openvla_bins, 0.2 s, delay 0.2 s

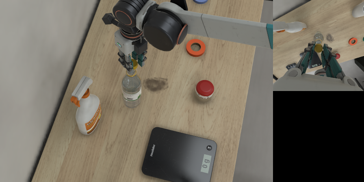R -11 -88 1338, 0 46 89, 77 -56 29, 29. Camera 1417, 0 -46 -89

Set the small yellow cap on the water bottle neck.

126 131 138 128 128 128 0
